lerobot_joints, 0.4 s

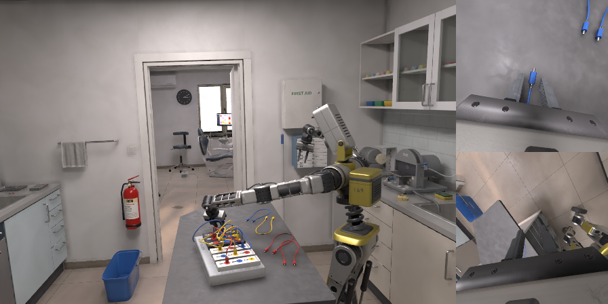R joints 120 52 -86 108 -76 102 -58, 418 -222 289, 24 0 -97, -88 -42 -22, 32. L joints 79 52 -94 34 133 -79 -96, 545 440 16, 20 -54 -82, -94 -34 0, 32. Torso joints 473. Base. Camera -643 1641 679, 67 -73 -15, -74 -67 -4
{"right_j1.pos": 119.7, "right_j2.pos": 52.5, "right_j3.pos": -86.3, "right_j4.pos": 107.7, "right_j5.pos": -75.8, "right_j6.pos": 102.3, "right_j7.pos": -58.0, "right_grip.pos": 29, "left_j1.pos": 78.9, "left_j2.pos": 52.1, "left_j3.pos": -94.1, "left_j4.pos": 34.2, "left_j5.pos": 132.9, "left_j6.pos": -78.7, "left_j7.pos": -96.3, "left_grip.pos": 29, "t1.pos": 473.3, "forward.pos": 0.0, "left.pos": 0.0, "turn_left.pos": 0.0}

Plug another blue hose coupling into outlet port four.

{"right_j1.pos": 119.7, "right_j2.pos": 52.4, "right_j3.pos": -86.3, "right_j4.pos": 107.6, "right_j5.pos": -75.8, "right_j6.pos": 102.3, "right_j7.pos": -58.0, "right_grip.pos": 29, "left_j1.pos": 78.8, "left_j2.pos": 52.1, "left_j3.pos": -94.0, "left_j4.pos": 34.1, "left_j5.pos": 132.9, "left_j6.pos": -78.7, "left_j7.pos": -96.3, "left_grip.pos": 4, "t1.pos": 473.1, "forward.pos": -0.1, "left.pos": 0.0, "turn_left.pos": 0.0}
